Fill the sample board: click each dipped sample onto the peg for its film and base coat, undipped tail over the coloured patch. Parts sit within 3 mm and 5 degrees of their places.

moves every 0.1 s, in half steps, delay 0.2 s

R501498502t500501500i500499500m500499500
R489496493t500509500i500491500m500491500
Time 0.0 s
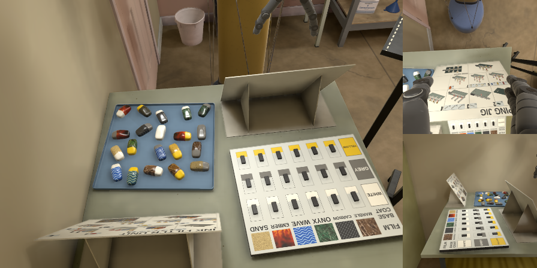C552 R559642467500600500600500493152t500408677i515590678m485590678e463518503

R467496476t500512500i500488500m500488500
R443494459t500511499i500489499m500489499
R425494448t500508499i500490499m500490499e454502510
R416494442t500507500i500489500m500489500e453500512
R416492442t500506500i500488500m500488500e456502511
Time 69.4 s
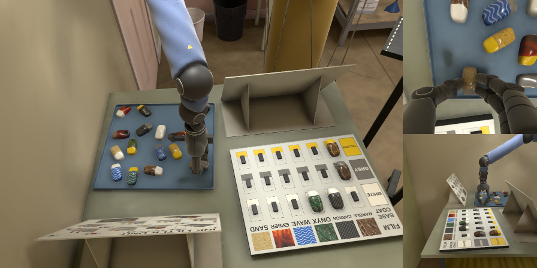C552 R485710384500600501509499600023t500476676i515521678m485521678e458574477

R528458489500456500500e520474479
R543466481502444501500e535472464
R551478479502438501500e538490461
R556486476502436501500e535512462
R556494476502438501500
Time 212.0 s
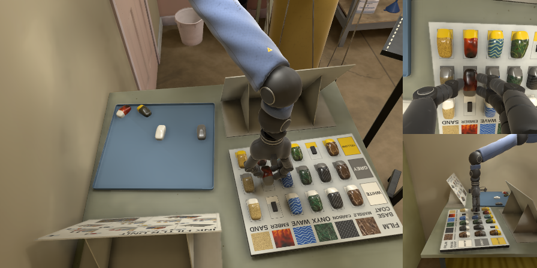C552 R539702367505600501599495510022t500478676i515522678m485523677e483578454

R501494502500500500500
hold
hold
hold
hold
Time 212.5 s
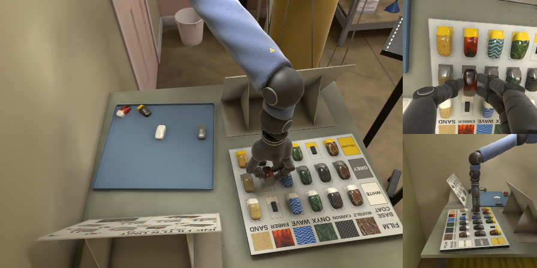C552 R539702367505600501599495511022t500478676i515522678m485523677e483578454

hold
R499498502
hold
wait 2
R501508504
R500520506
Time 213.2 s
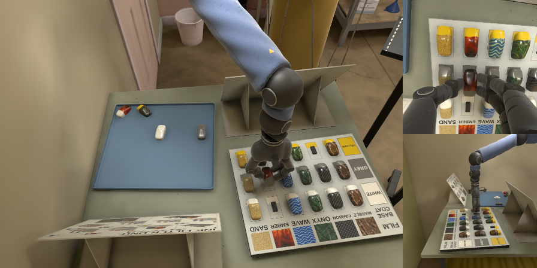C552 R539703367505600501599495511022t500478676i515522678m485523677e483578454

R501524504500502500500
R501520502
R503516503
R503514503
R501518504
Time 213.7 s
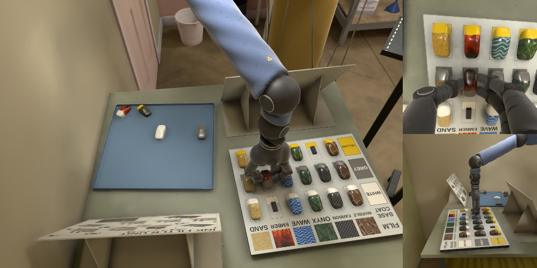C552 R539708367505600501599495510022t500478676i515522678m485523677e483581454

R501524504
R501528504
R501530504
R503518505
R503508505
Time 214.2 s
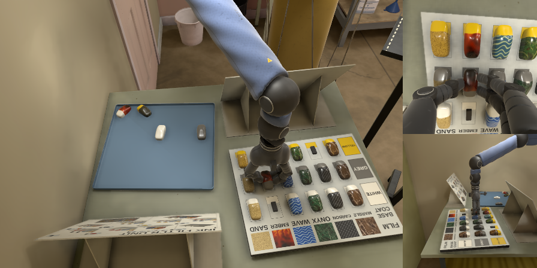C552 R538709367505600500599495510022t500479675i515523678m485524677e484583454

R503500505
R503492505
R503492505
hold
hold
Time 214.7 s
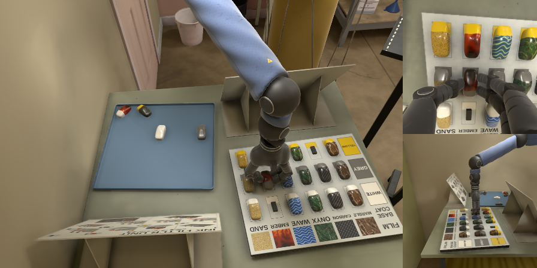C552 R538709367505600501599495510022t500479675i515523678m485524678e483582454

R501490504
R501490502499500502500
R503490503498500508500
R503490503498500514500
R503490503
R501490502499500502500
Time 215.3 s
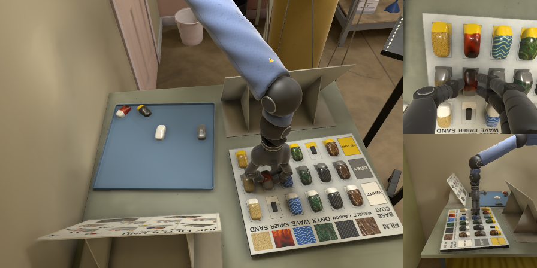C552 R539708367501600500600499510022t500479676i515523678m485524678e485581453

R497490503502500486500
R495490503503500474500e472510519
R495490503501500480500
hold
R506490502498500506500
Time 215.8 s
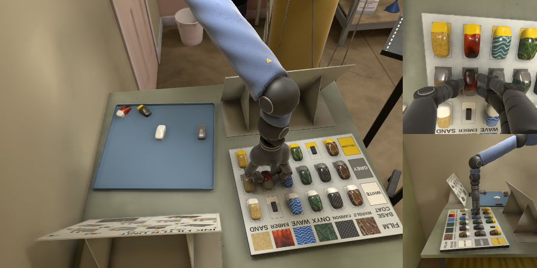C552 R538708367508600501599492510022t500479676i515522678m485524678e482582455

R508490502498500514500
hold
hold
hold
R499494502t500518492i500484494m500484494
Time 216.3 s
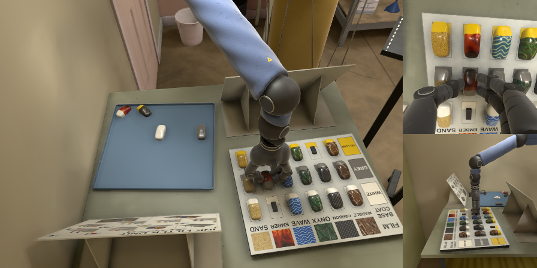C552 R538708367505600500599495510022t500479676i515523679m485524678e483581454

R501498502t500506498i500494498m500494498
R500500506499500504500t500499500i500501500m500501500
R502504509500500506500t500498500i500502500m500502500
R502506509t500497500i500503500m500503500
Rt500496500i500504500m500504500
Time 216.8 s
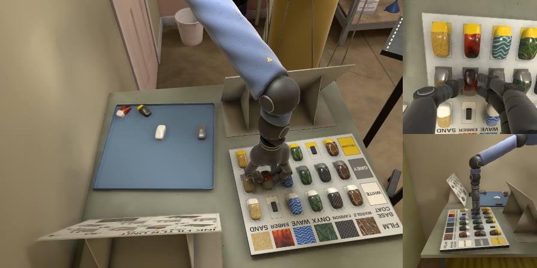C552 R538708367504600500599496510024t500478676i515524679m485525678e483581454

Rt500493501i500506500m500505500
Rt500492501
Rt500492501i500502500m500500499
Rt500493501m500499500
Rt500501501i500494499m500495500
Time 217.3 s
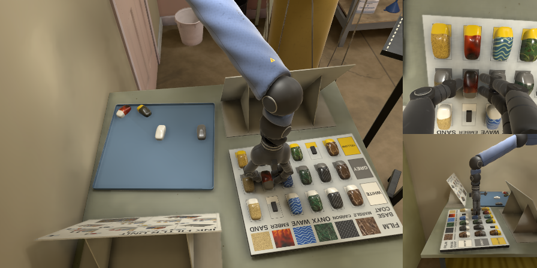C552 R538709368503600500599497510036t500472676i515530679m485531678e484582453

Rt500503500m500495500
Ri500494500m500495500
Rt500505500i500495500m500499500
Ri500500499
Rt500504500i500501499
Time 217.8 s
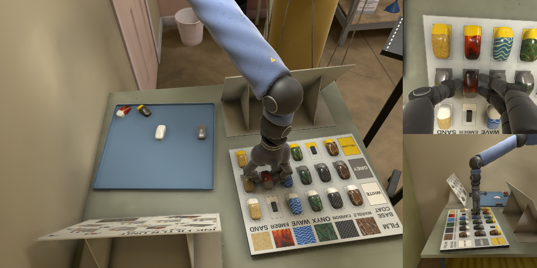C552 R538709368502600500599498510033t500471676i515526678m485527678e484582453

R501502502t500505500
hold
Rt500504500
Rt500505500
Rt500505498i500497499m500495498
Rt500514494i500489497m500487496
Rt500523490i500481494m500479493
Rt500525488i500480493m500478492
